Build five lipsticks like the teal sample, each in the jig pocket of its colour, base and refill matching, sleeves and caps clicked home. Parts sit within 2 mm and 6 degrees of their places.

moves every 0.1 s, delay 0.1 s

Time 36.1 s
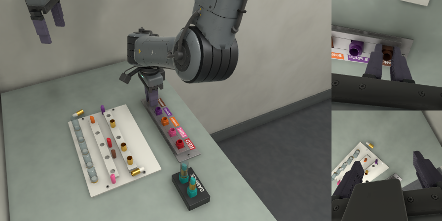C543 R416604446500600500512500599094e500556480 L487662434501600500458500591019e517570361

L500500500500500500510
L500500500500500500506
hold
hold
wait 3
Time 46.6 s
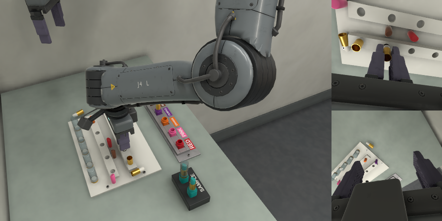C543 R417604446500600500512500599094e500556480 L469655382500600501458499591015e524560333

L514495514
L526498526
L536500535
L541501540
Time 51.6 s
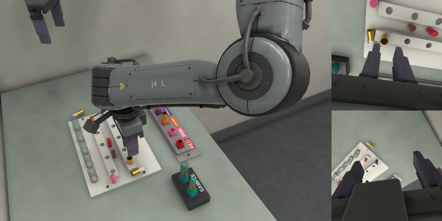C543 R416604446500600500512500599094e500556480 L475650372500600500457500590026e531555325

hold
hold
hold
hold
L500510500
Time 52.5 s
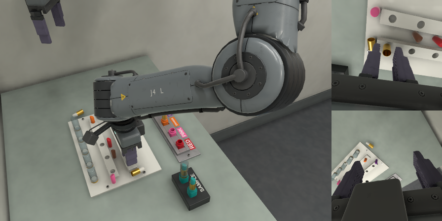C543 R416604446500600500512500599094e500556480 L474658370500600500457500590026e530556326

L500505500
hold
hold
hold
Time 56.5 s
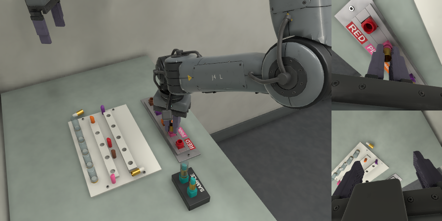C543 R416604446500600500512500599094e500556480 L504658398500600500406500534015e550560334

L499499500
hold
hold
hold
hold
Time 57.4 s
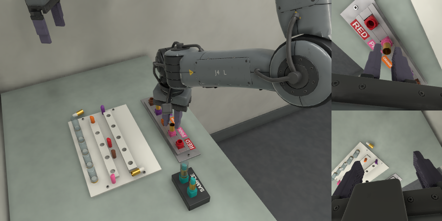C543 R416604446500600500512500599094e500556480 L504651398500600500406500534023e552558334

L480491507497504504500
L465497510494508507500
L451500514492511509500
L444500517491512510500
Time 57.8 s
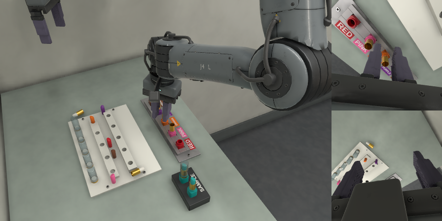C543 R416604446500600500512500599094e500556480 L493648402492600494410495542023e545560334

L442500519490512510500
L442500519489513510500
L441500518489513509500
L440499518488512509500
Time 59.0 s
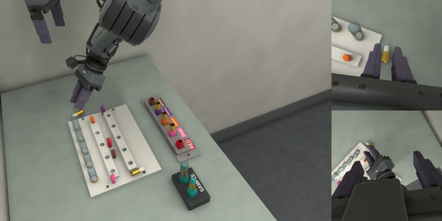C543 R416604446500600500512500599094e500556480 L426655424450579464442500582023e484557377

hold
hold
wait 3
L501500500
hold
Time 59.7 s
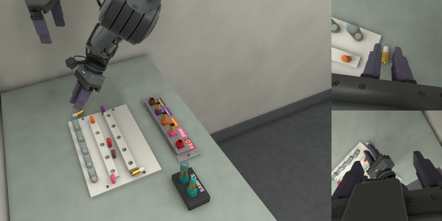C543 R416604446500600500512500599094e500556480 L426655423450579464442500582023e484557378

hold
hold
L500509500500501500500
L500518500
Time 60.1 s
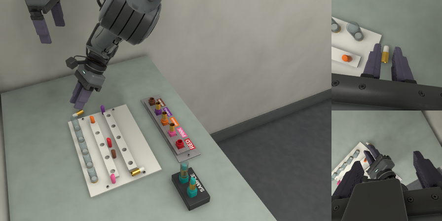C543 R416604446500600500512500599094e500556480 L426656423450579465442500582023e484557378

L501518501501501499500
L501515501502502498500
L500510500
L500505501
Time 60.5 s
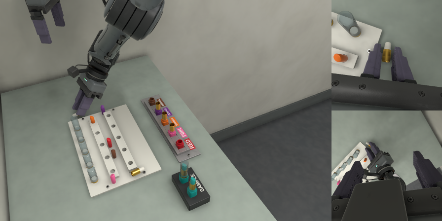C543 R416604446500600500512500599094e500556480 L426663423450580467444500583023e485558383

L500502501500501500477
hold
L500502501
hold
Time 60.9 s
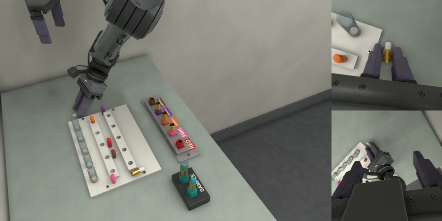C543 R416604446500600500512500599094e500556480 L426663423450580466445501583021e485558384

L499502503502500500500
hold
hold
hold
L506488503505499498500
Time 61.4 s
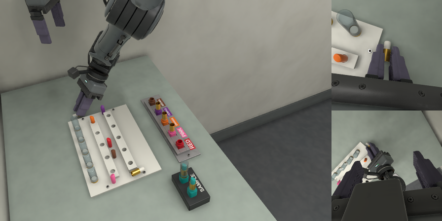C543 R416604446500600500512500599094e500556480 L427664423451580467444500583014e486558384

L516475504512498496500
L528470502519495493500
L540471505525493489500e536512440
L546481508529492486500
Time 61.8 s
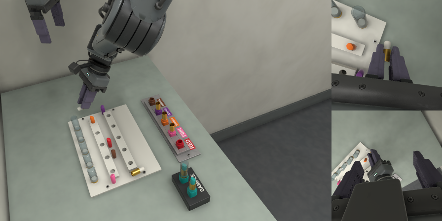C543 R416604446500600500512500599094e500556480 L434655425457588479441490580014e488559366

L547492507531490484500
L548498507530489481500
L549500507529490479500
L550500508527490477500
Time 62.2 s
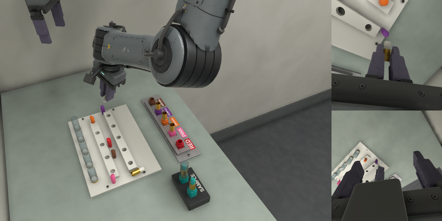C543 R416604446500600500512500599094e500556480 L454650428481597517426474562014e511565350

L551500507526490475500
L549500508524491474500
L546501507521493474500
L534503506516496479500
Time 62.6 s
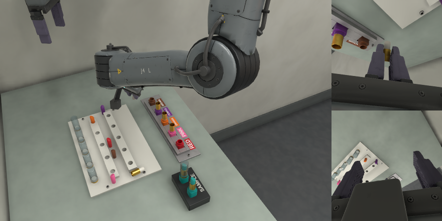C543 R417604446500600500512500599094e500556480 L476650431509585552410485541014e524567349

L522504504510497486500
L510503502505499493500
hold
hold
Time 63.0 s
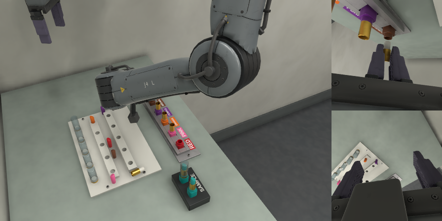C543 R416604446500600500512500599094e500556480 L487651433525571566406500535014e524568351

hold
hold
L500502500508500497500
L500502500515500495500
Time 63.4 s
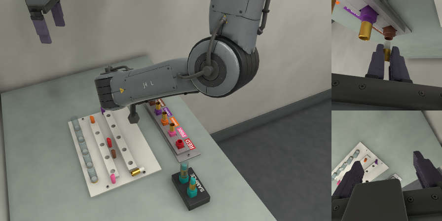C543 R417604446500600500512500599094e500556480 L487652433525569568406500535014e524568351

L499501499512500497500
L500503500504500499500
L501506500
L501509500
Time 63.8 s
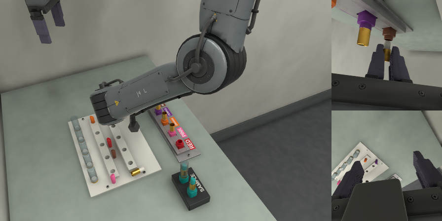C543 R416604446500600500512500599094e500556480 L487653433528558576406499535014e519568353

L500510500
L499510500
L499511500
L500510500
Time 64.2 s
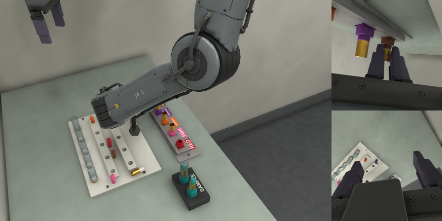C543 R416604446500600500512500599094e500556480 L487657433528558576406499535014e517568355

L500510500
hold
L500508499
hold
L500507499497499501510
L500504499497499501508
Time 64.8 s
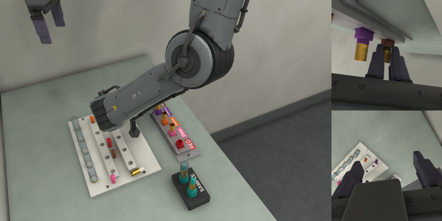C543 R416604446500600500512500599094e500556480 L487658433529556577407499536014e515568357

L500502499
L500501499
hold
hold
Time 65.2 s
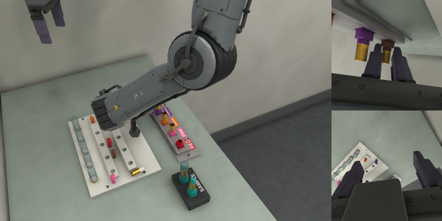C543 R416604446500600500512500599094e500556480 L487658433528558577406500535022e516568356

hold
hold
L500487500
L500474499
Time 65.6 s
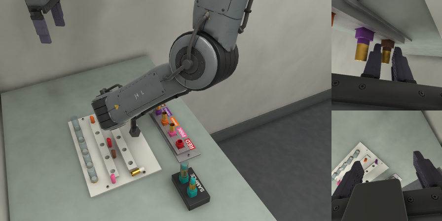C543 R416604446500600500512500599094e500556480 L487658433528558576406499535022e516568356

L500471490497501503500
L500476479493503508500
L499486461486507514500
L498496446481510519500
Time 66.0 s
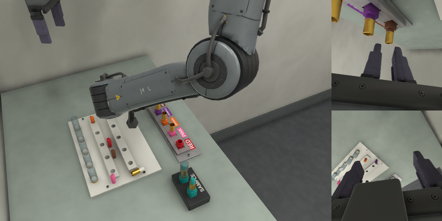C543 R416604446500600500512500599094e500556480 L487647428526564572407496537022e524567346

L498500438478512521500e518480460
L498502436476513521500e517478463
L498506436474514519500e512477466
L498511435473515517500e508478471
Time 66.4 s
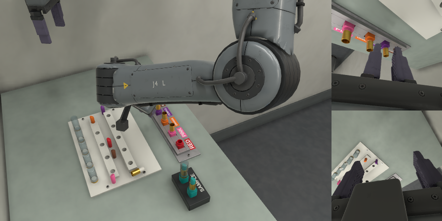C543 R417604446500600500512500599094e500556480 L486646402512589543419484556022e532558328

L497518437474516515500
L498522442475515512500
L499518457481511509500
L499512473488506505500
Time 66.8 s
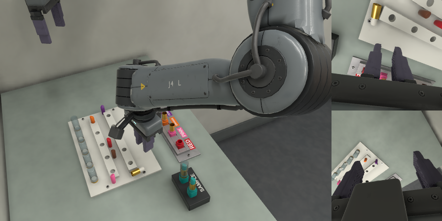C543 R416604446500600500512500599094e500556480 L484653375495600504438494578022e534549317

L499507486494503502500
L499503496498501501500
hold
L500500501
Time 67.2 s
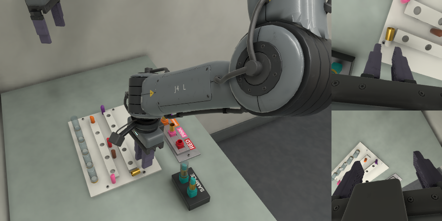C543 R416604446500600500512500599094e500556480 L484656367490599493443500582022e533547316

hold
hold
L499500501
hold
L499500501
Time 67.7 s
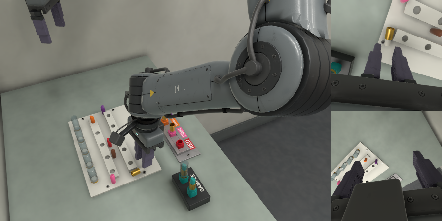C543 R416604446500600500512500599094e500556480 L484656367490599493443500582022e533547316

hold
hold
hold
L500509500
L500517500
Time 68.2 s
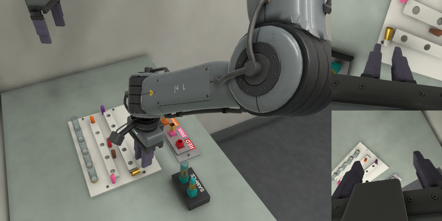C543 R416604446500600500512500599094e500556480 L484656367490599493443500582022e533548316

L500517501
L500513501
L500509500
hold
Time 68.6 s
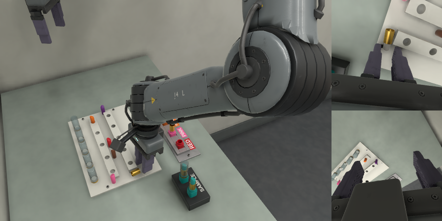C543 R416604446500600500512500599094e500556480 L484663368490599493443500582022e532550319

L500502500
hold
L500500500500500500478
hold
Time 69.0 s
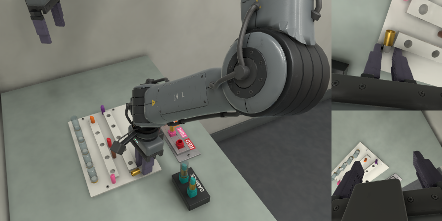C543 R416604446500600500512500599094e500556480 L484664368490599493443500582022e532551319

hold
hold
hold
hold
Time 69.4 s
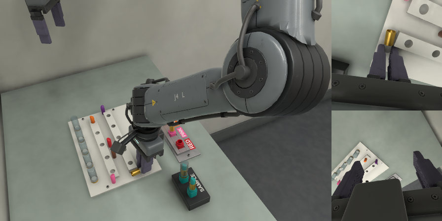C543 R416604446500600500512500599094e500556480 L484664367490599493443500582011e532551319

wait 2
L501491499
L504483497501501500500
L511488489502501497500
L519499481503500495500
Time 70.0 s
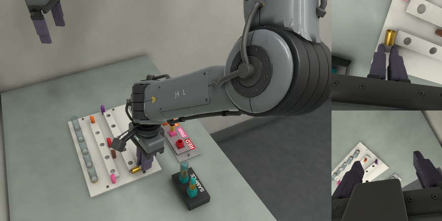C543 R416604446500600500512500599094e500556480 L485660367490599494443499582010e532548317

L523509478504500494500
L522515479504500495500
L514513487503500496500
L506507494
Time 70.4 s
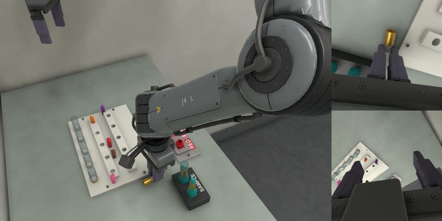C543 R416604446500600500512500599094e500556480 L493663358498600499443499582011e534544312

hold
L501501500
hold
L500500500
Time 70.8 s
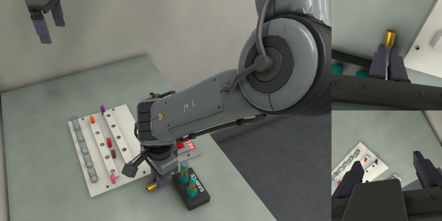C543 R416604446500600500512500599094e500556480 L495665357500600500443500582011e534544313

hold
hold
hold
L500499499
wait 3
